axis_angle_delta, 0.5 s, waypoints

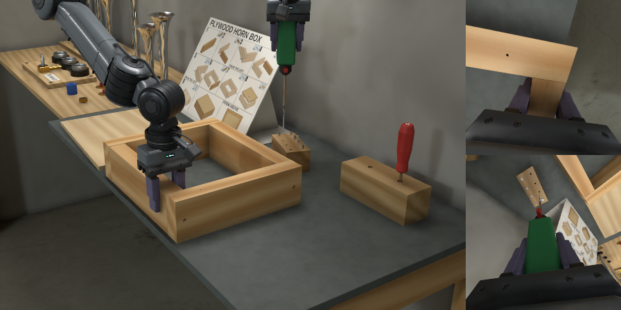R 415 134 294, 23 24 -94, -72 69 0, 46. L 10 64 53, 0 0 -100, -99 16 0, 42. Base. Camera -596 -820 612, 61 69 -40, 75 -66 0

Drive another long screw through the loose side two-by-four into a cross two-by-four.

right position: -0.9 -2.3 0.5; rotation: 0.30 0.65 -0.70 5.0; gripper: 3.6
left rotation: 0.49 -0.46 -0.74 0.3; gripper: 3.2
